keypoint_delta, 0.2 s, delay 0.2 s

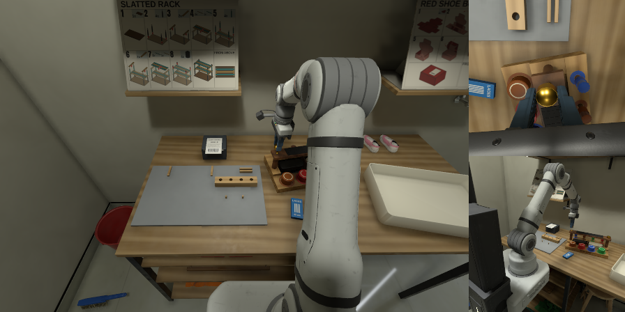R 178 550 634, 0 100 0, -10 0 99, 27. Base. Head 0 44. Camera 733, 0 69 72, 100 0 0

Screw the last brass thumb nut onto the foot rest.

R504510503500499511501500488
